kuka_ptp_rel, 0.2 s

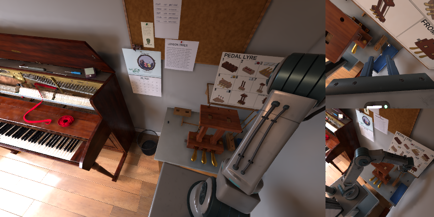R joints 9 30 -29 92 25 63 85, 544 -238 423, 9 11 -99, 75 -66 0, 30. Torso joints 593. Base. Camera -2 172 920, 62 18 -76, 28 -96 0

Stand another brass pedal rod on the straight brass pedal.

PTP_REL {A1 0.05, A2 1.44, A3 0.34, A4 0.18, A5 0.40, A6 -1.23, A7 -0.19}
